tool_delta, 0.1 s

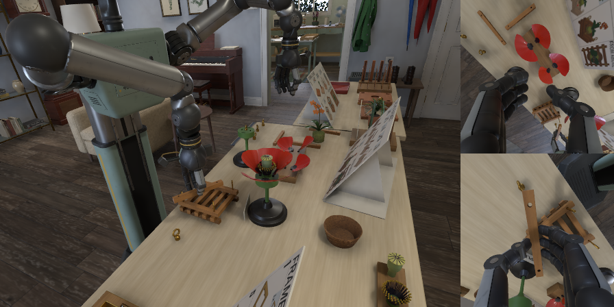R -133 469 663, 0 100 2, -42 -2 91, 10, tips 0 -18 144, 23 9 147, 0 10 147, -23 11 146. L 199 283 998, 0 100 1, 42 1 -91, 30, tips 0 25 145, 23 -23 147, 0 -23 147, -23 -23 147. Base. Camera 607, -3 48 88, 100 7 0

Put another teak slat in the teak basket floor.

R495558493499502465490t500515494i500491497m500492497r500493497 L500500500500500500501t500501500i500501500m500501500r500501500 B500500500
